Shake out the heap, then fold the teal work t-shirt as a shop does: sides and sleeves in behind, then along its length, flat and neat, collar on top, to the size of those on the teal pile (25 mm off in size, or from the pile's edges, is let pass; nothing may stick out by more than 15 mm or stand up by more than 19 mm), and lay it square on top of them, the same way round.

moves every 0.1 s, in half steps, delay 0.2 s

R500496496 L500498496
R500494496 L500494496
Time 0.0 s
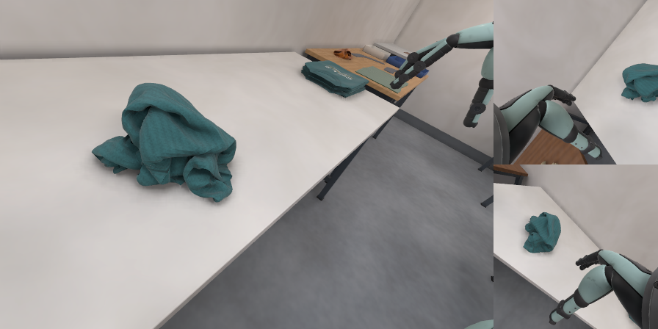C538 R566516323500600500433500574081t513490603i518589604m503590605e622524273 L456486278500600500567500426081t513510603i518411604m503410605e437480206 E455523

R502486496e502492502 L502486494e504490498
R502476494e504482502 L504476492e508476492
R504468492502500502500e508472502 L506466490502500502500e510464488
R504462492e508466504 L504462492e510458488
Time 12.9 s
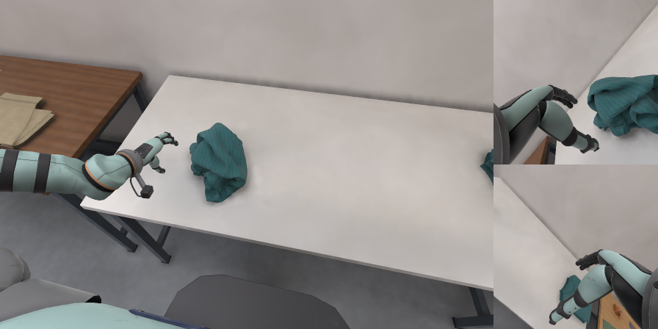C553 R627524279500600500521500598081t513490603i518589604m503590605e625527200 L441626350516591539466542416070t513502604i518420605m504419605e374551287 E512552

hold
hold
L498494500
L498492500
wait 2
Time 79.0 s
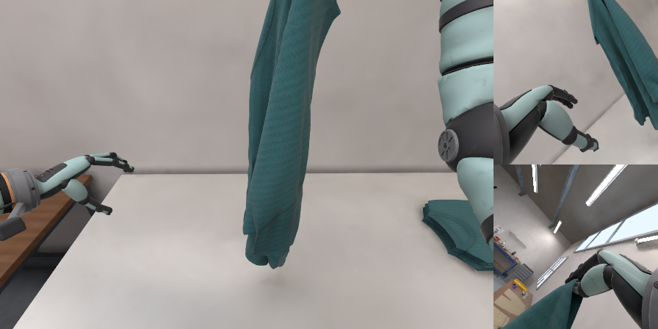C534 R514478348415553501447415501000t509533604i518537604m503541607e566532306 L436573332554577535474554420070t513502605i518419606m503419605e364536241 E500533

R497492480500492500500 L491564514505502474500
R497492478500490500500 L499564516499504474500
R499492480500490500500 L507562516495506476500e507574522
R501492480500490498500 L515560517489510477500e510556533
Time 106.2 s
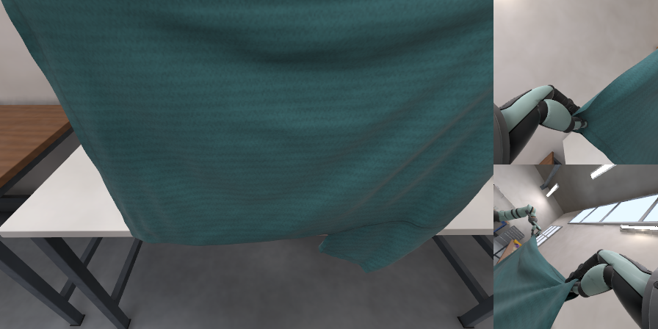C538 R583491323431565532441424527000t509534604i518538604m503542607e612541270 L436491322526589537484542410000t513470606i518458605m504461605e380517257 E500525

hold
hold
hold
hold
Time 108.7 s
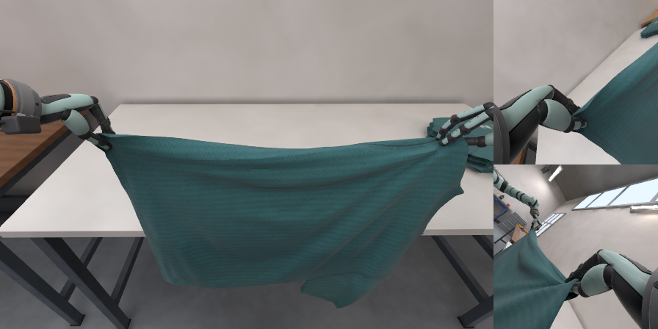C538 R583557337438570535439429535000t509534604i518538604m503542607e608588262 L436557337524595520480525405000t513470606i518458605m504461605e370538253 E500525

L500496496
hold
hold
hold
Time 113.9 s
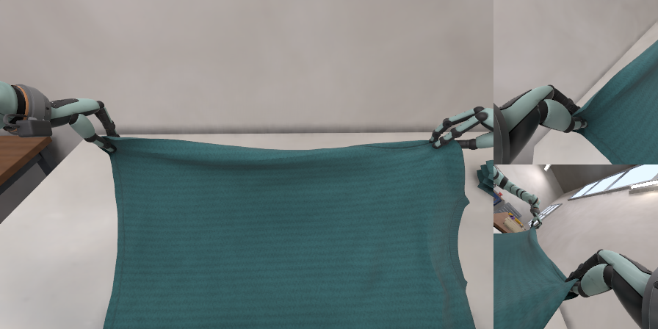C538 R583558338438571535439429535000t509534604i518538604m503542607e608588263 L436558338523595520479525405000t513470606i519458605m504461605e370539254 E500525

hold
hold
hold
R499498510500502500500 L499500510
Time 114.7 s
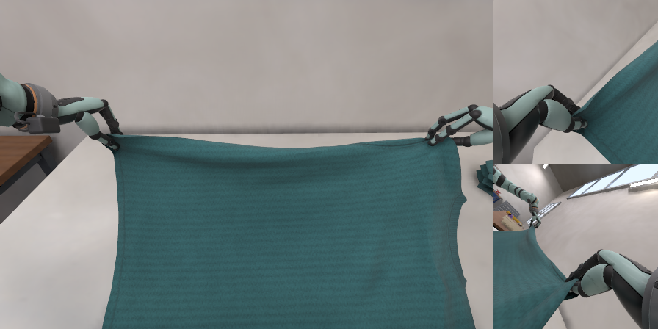C538 R583558344439570537440429536000t509534604i518538604m503542607e606587266 L436559344523595521479526406000t513470606i519458605m504461605e372541259 E500525

R495502554502510502500 L497510562
R495502552502510502500 L497510560506498500500
R497502552502512502500 L495510560506498500500
R497502552502512500500 L495510560506498498500
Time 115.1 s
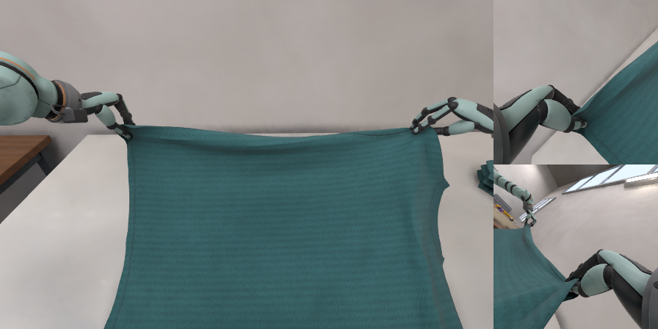C538 R582560356440568541444427539000t509534604i518538604m503542607e601584273 L436562358524594524481529406000t513470606i519458605m504461605e378546267 E500525

R495502550502510500500 L497510558506498498500
R496502540502508502500 L495506548506498500500
R496500528502506500500 L496502532
R499496512 L499500514
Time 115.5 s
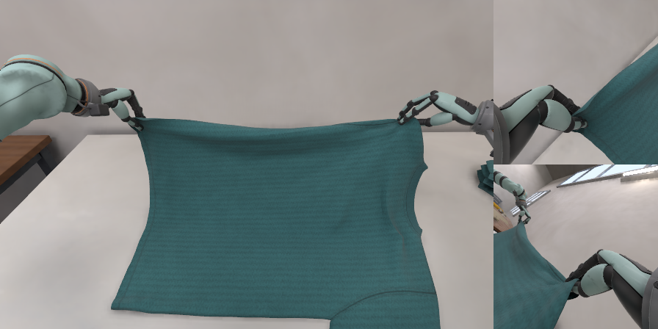C538 R582561367442567545448426542000t509534604i518538604m503542607e596579279 L436565371525593527482532407000t513470606i519458605m504461605e384550275 E500525

R500494500
R500496496500502500500
hold
hold
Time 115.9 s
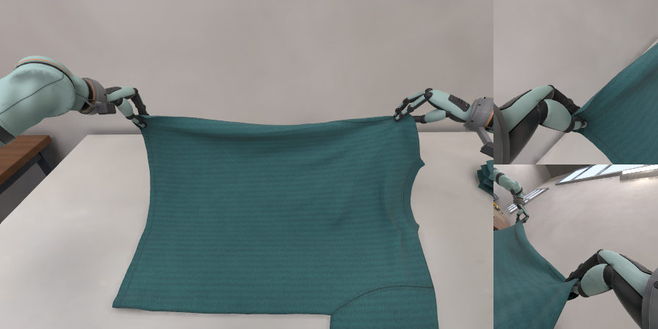C538 R582561369443567547448426543000t509534604i518538604m503542607e596578280 L436565373524593528482533407000t513470606i519458605m504461605e386551276 E500525

E500503
E500521
E500548
E500572
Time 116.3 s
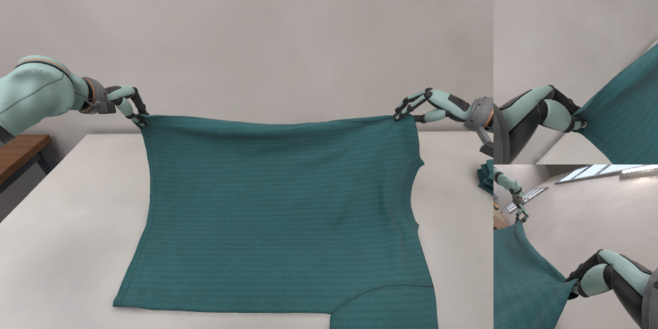C538 R582561370443567547448426543000t509534604i518538604m503542607e595578280 L436565373524593528482533407000t513470606i519458605m504461605e386551276 E500526

E500579
E500563
hold
hold
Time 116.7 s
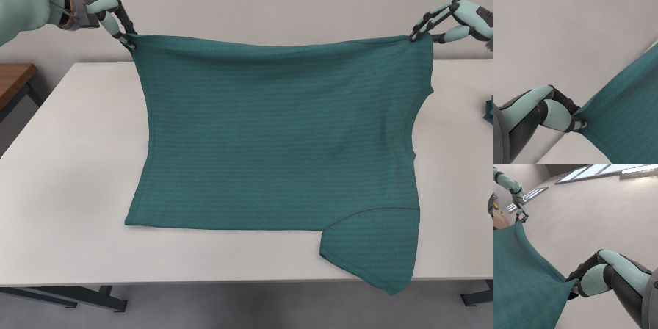C557 R582555374443567547448426543000t509534604i518538604m503542607e595571284 L436558377524593528482533407000t513470606i519458605m504461605e386544281 E500544

hold
hold
hold
hold
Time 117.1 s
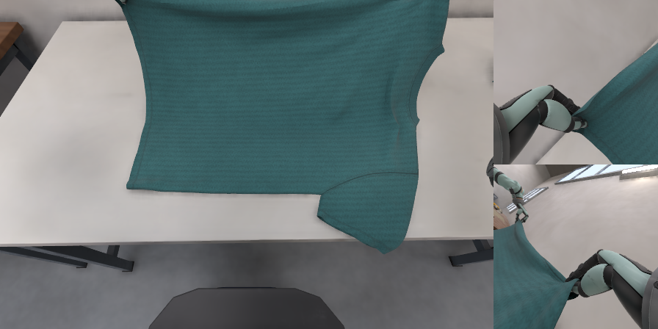C560 R582554375443567547448426543000t509534604i518538604m503542607e595570285 L436557378524593528482533407000t513470606i519458605m504461605e386543281 E500547

hold
hold
hold
hold
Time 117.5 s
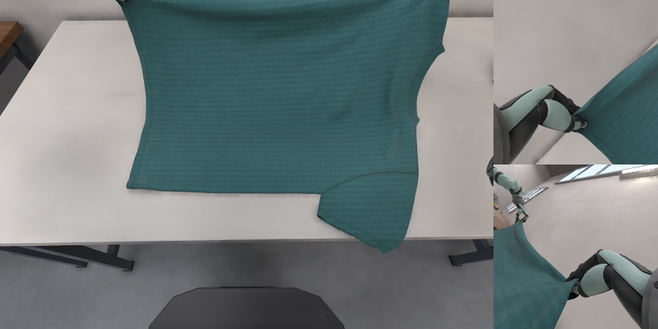C560 R582553375443567547448426543000t509534604i518538604m503542607e595570285 L436557378524593528482533407000t513470606i519458605m504461605e386543281 E500547

hold
hold
hold
hold
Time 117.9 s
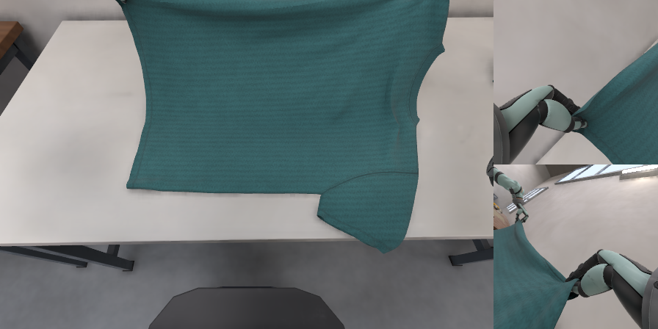C560 R582554375443567547448426543000t509534604i518538604m503542607e595570285 L436557378524593528482533407000t513470606i519458605m504461605e386543281 E500547

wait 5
R500506506500498498500 L498504508498500500500
R499518516498494496500 L497514516494500500500
R499530520496488494500 L499524518490502501500
R499538514496486494500 L499530516488502503500
R498542496496488494500 L499534510490500503500
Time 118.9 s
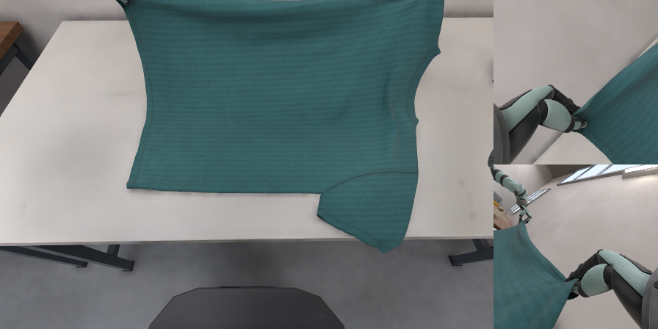C560 R582558378442569543444428541000t509534604i518538604m503542607e594564289 L435561381524594524481528406000t513470606i519458605m504461605e389544284 E500547

R501542480496490492500 L500536500490498503500
R502542470496490492500 L502536494490498501500
R500542462496490492500 L502536492492498502500
R500542460496490492500 L500536494492496502500
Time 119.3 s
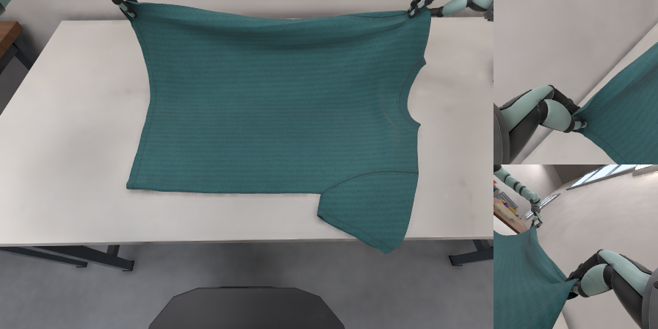C560 R582569376442573535437432538000t509534604i518538604m503542607e593563289 L436570382522596516481520404000t513470606i518458605m504461605e392546286 E500547

R500540460496490494500 L500534492490496501500
R502538460496490494500 L501530486488498501500
R502536460496488494500 L503528480488500501500
R500534458496486494500 L504528472488500503500
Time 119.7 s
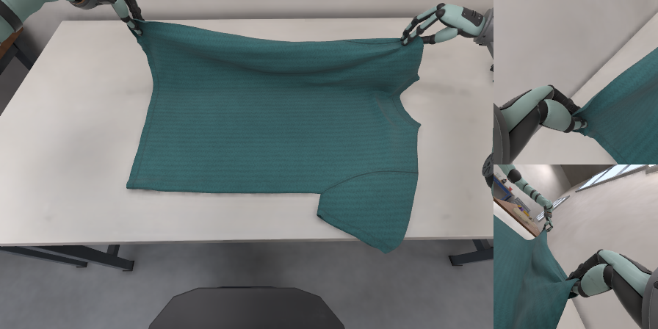C560 R582579367444577529431436535000t509534604i518538604m503542607e595573284 L436578381520598509483512402000t513470606i518458605m504461605e392549287 E500547

R500532456496486492500 L502526466490500501500
R501530454496488492500 L502524464490500501500
R501530454498488494500 L504524462488500501500
R502530456498488494500 L504522464490500501500
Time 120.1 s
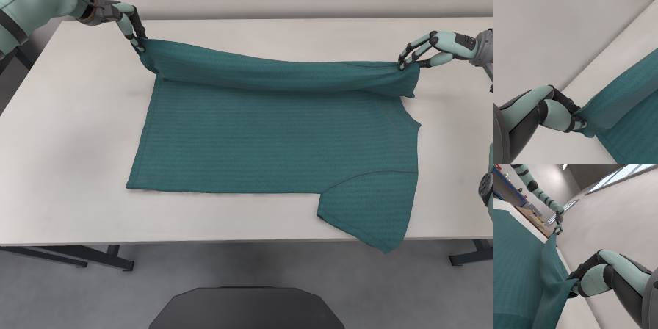C560 R582587358446581522424442529000t509534604i518538604m503542607e597579279 L436585374518598501483504402000t513470606i518458605m504461605e390550285 E500547

R502530456498488494500 L504522466492500500500
R501528454498490494500 L504524466492500500500e491500489
R501526452498490494500 L504522464494502502500
R501526452498488494500 L504520462494502502500
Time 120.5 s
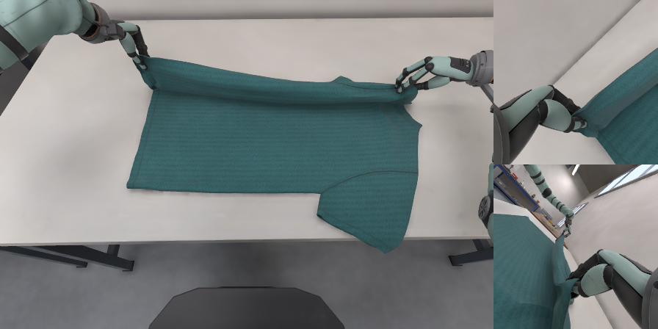C560 R582594350448583517420445524000t509534604i518538604m503542607e599584275 L437590367517598495483498401000t513470606i518458605m504461605e388551283 E500547

R501526454496488496500 L504520464492502500500
R502520462498492496500e503516484 L504516472
R502514472498494496500 L501510478496500500500
R499506484 L501504486
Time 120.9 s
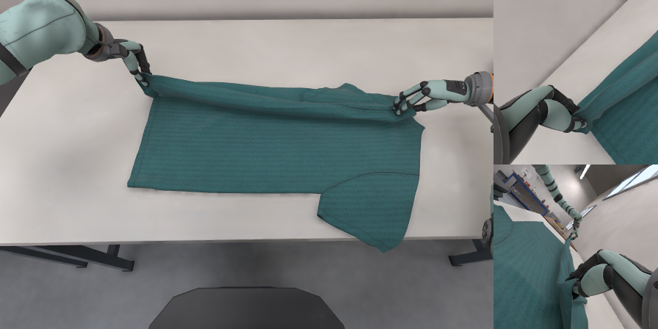C560 R582601339450586512416449518000t509534604i518538604m503542607e601590266 L437596360516598490482493402000t513470606i518458605m504461605e384551279 E500547

hold
hold
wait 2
E499498
E492486
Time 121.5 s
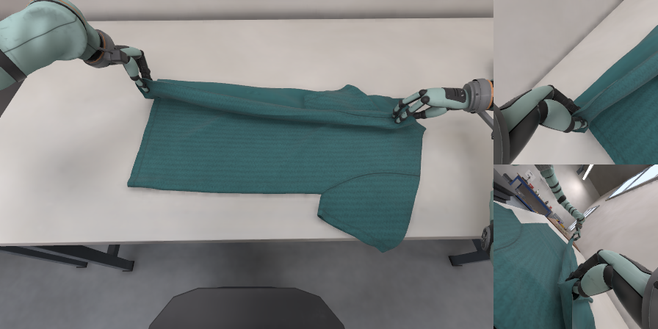C560 R582602338451587510415450518000t509534604i518538604m503542607e601591265 L437597358516598489483492402000t513470606i518458605m504461605e383551279 E500547

E483469
E479461
E483470
hold
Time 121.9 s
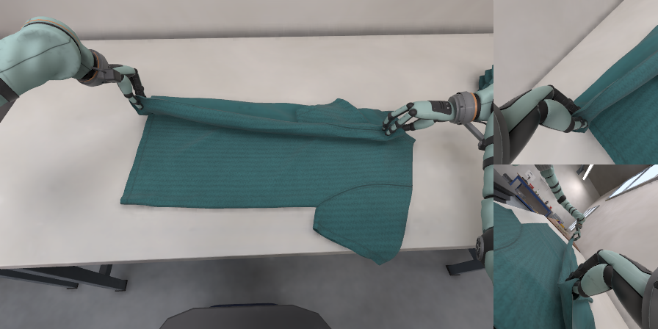C554 R576604340450587507414450513000t509534604i518538604m503542607e599593269 L431599353517598490488492401000t513470606i519458605m504461605e381553271 E497541

hold
hold
hold
hold
hold
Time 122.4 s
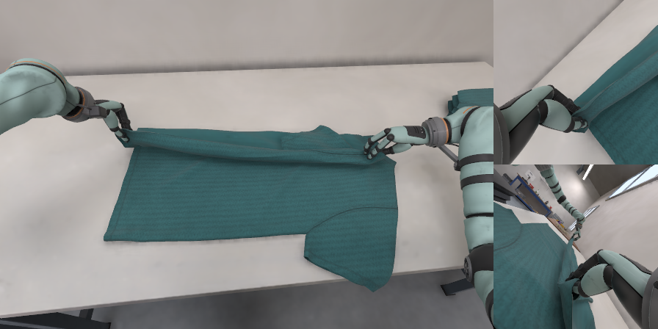C551 R573605342450587506414450510000t509534604i518538604m503542607e598594271 L426600350517598491491492401000t513470606i519458605m504461605e379554266 E495538

hold
Rt506519491i498492495m501495495
Rt504498499i500510501m500511500
Rt504482500i500520501m500516499
Rt504479501i498523502m500518499
Rt502481501i499520500m500514499
Rt500492500i498510500m500507499
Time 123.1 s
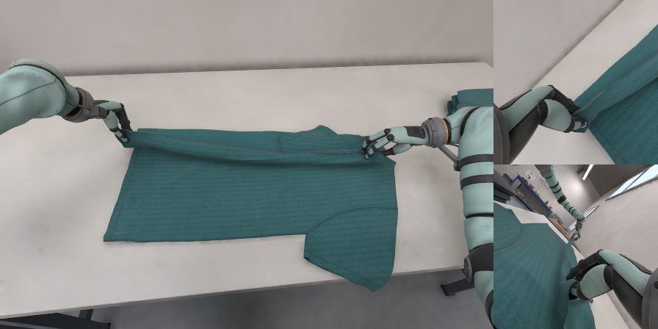C551 R573605342450587506414450510019t512523604i519554605m503556606e598594272 L426600350517598491491492401000t513470606i518458605m504461605e379554266 E495538

Ri499503500
Ri499500500
hold
hold
Rt500501500
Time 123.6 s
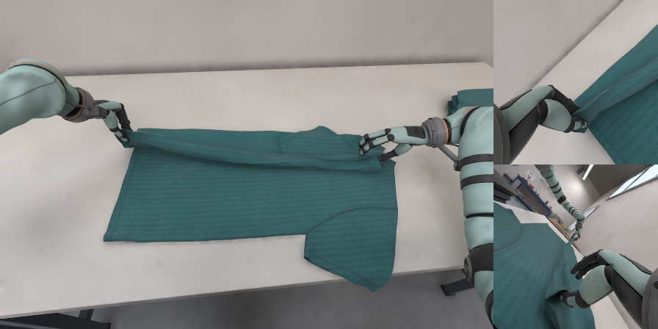C551 R573605342450587506414450510035t513516604i518563605m503563605e598594272 L426600350517598491491492401000t513470606i519458605m504461605e379554266 E495538

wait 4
R522496501t500497500i500502500m500502500
R546494504
R566492507500502498500i500502500m500502500
R576490510500504494500t500499500
R559488513500508494500
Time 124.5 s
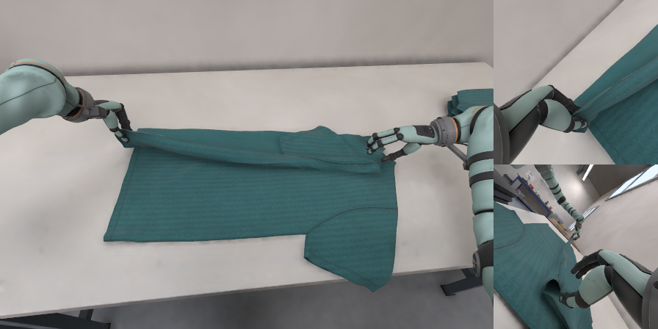C551 R580605343450587506414450510039t513514604i518565605m503565605e600591272 L426600350517598491491492401000t513470606i518458605m504461605e379554266 E495538

R533484514500510494500
R511478517499518490500 L498498498
R499470522497526488500
R491464524497528488500
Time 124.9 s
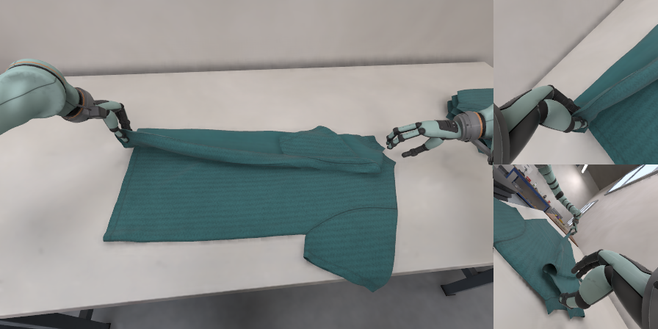C551 R591602346456589509413455519040t512513604i518565605m503565605e604584275 L426600350517598491491492401000t513470606i519458605m504461605e379554266 E495538

R489460525497528490500
R487460527497528490500e489498511
R484460529497526490500e487496515
R482462529497526490500
